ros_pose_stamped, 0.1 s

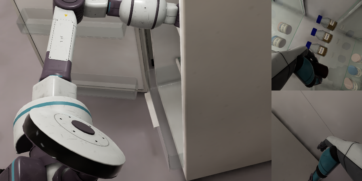R 855 -106 442, 7 95 -30, 100 -6 6, 119, tips 21 -14 152, 30 130 154, 6 130 155. L 909 627 608, 54 37 -76, -81 46 -36, 38, tips 21 -26 153, 31 -86 154, 6 -82 153. Camera 396 -471 1829, 3 59 -81, 97 -21 -11
right_pose: {position: {x: 0.8555, y: -0.1059, z: 0.4425}, orientation: {x: -0.572, y: -0.567, z: -0.448, w: 0.388}}
right_gripper: {position: 0.1190}
right_thumb: {thumb_x: 0.0213, thumb_y: -0.0136, thumb_z: 0.1519}
right_index: {index_x: 0.0299, index_y: 0.1296, index_z: 0.1536}
right_middle: {middle_x: 0.0057, middle_y: 0.1302, middle_z: 0.1545}
left_pose: {position: {x: 0.9085, y: 0.6273, z: 0.6083}, orientation: {x: -0.521, y: 0.779, z: 0.004, w: 0.350}}
left_gripper: {position: 0.0381}
left_thumb: {thumb_x: 0.0211, thumb_y: -0.0259, thumb_z: 0.1532}
left_index: {index_x: 0.0309, index_y: -0.0865, index_z: 0.1543}
left_middle: {middle_x: 0.0055, middle_y: -0.0822, middle_z: 0.1533}

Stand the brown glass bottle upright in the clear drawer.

right_pose: {position: {x: 0.8554, y: -0.1062, z: 0.4426}, orientation: {x: -0.572, y: -0.567, z: -0.447, w: 0.388}}
left_pose: {position: {x: 0.9005, y: 0.6271, z: 0.6135}, orientation: {x: -0.521, y: 0.777, z: 0.000, w: 0.355}}
left_gripper: {position: 0.0236}
left_thumb: {thumb_x: 0.0241, thumb_y: -0.0549, thumb_z: 0.1462}
left_index: {index_x: 0.0289, index_y: -0.0645, index_z: 0.1483}
left_middle: {middle_x: 0.0064, middle_y: -0.0772, middle_z: 0.1513}
